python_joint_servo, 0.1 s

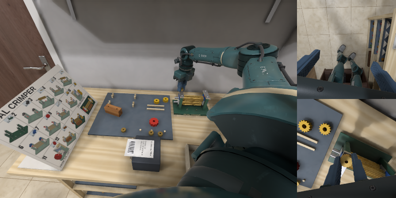R joints 88 74 -107 61 -81 74 -7, 427 -613 127, 0 0 -100, -12 -99 0, 22. L joints 104 76 -89 121 -80 101 -105, 360 329 298, 0 0 -100, 49 -87 0, 110. Torso joints 499. Base. Head -42 41. Camera 92 -56 585, 56 -51 -66, -67 -74 0
right.servo_j([1.541, 1.298, -1.861, 1.070, -1.422, 1.289, -0.128])
right.gripper.move(0.022)
left.servo_j([1.815, 1.333, -1.554, 2.112, -1.390, 1.756, -1.835])
left.gripper.move(0.110)
torso.move(0.499)
base.move(0.000, 0.000, 0.000)
head.move(-0.733, 0.715)

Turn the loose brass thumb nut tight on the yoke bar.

right.servo_j([1.553, 1.297, -1.878, 1.069, -1.415, 1.286, 0.367])
right.gripper.move(0.000)
